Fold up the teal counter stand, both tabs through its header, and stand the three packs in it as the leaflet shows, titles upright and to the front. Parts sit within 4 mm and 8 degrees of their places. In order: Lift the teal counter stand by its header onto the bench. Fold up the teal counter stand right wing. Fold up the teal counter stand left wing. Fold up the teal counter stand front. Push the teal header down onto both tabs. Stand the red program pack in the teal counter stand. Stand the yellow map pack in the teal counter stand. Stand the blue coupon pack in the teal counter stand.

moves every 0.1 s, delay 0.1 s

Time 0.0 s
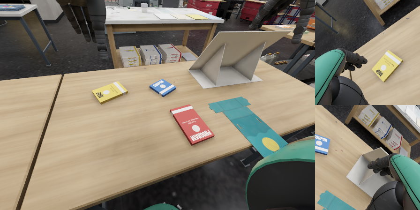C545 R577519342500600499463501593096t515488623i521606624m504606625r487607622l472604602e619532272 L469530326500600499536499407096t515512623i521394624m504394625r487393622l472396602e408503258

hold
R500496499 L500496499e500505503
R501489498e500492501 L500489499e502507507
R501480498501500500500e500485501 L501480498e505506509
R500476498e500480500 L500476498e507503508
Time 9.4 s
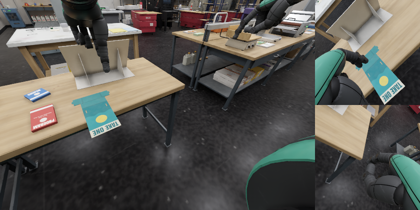C541 R574523349498600500461499592000t533578594i529610621m506541564r490538559l478538555e617535278 L465534335500600502536502407096t515512623i524396625m506394625r490460566l479461559e411528271

R510515466508490516500 L485552515514503500500t500488501i500514501m500512500
R509514466508489515500 L487551514515502501500t500489500i500512500m500512500
R507517467508488515500 L486552513515501501500t500488500i500511500m500512500
R505521468507488515500 L485552511516500502500t500488500i500511500m500512500
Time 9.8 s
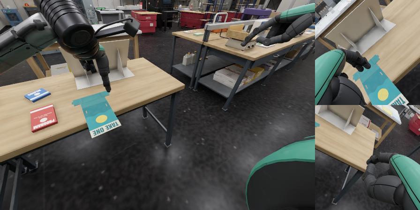C541 R577528337478597509452481586000t533578594i529610621m506541564r490538559l478538555e617553272 L461553341499598519533518407076t515500624i524411626m506407625r490460566l479461559e403539266

R502527471505487515500 L484549507517497502500t500486500i500512500m500512500e481529476
R499534475503486514500 L483545502517495503500t500488500i500511500m500512500
R493542482500486513500e480541473 L483537493517493503500t500489500i500505500m500511500
R488548491498485512500e483532468 L483531486516492504500t500497500i500504500m500505500
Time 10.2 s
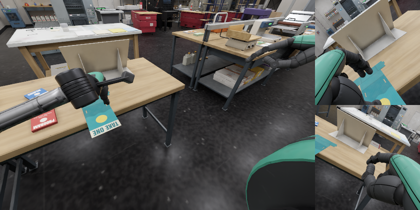C541 R576539326457590511443464574000t533578594i529610621m506541564r490538559l478538555e609575265 L454572344495591541536540416047t515485624i524425626m506422625r490460566l479461559e395551257

R481550500497485510500e485524475 L485528478517491504500t500498500m500504500
R475548508497485509500e485519487 L488530475517492504500
R468542515499484506500 L493538477516495505500t501489498i499507499m500506498r500500498l500500499
R463533519503483504500 L497545482515496507500t500499500i500501500m501500500r499500500l500500501
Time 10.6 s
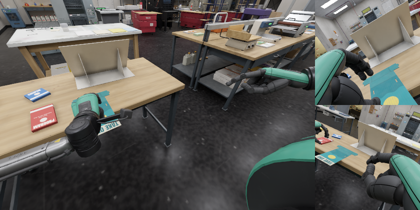C541 R567558327444583497434458563000t533578594i529610621m506541564r490538559l478538555e602586256 L448583336486579560542560432039t515481624i524427626m506427625r490460566l479461559e391560247

R461521520507483502500 L501551489513496510500t500491499i500504499m500504499r500500499l500500499e512526495
R460511519509484501500 L504552495512495511500t499504501i501497500m500498501r500500501l500500501e520526505
R462501516512485500500 L504548499511493513500e526526511
R463494513513485498500 L505545500510491514500e531528513
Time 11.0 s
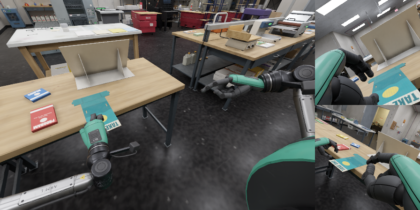C541 R551566334444582491423452541000t533578594i529610621m506541564r490538559l478538555e600587262 L448603332473564572537576447032t515476624i524430625m506429625r490460566l479461559e395571244

R465486509514485497500 L506538501508491515500t500502500
R466482506513485495500 L506532500506491514500
R467478502512485494500 L504518499504494509500
R468475499511485493500 L502507499
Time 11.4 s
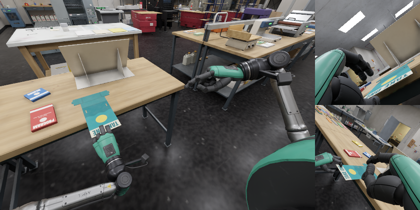C541 R537562337450586494414451514000t533578594i529610621m506541564r490538559l478538555e600582274 L449617332453548574527588460037t515479624i524428625m506428625r490460566l478461560e408581249

R468471497510486491500 L499500500500499501500
R468469496508486489500
R469468496505487487500e493458541
R473469497503489487500 L500500500
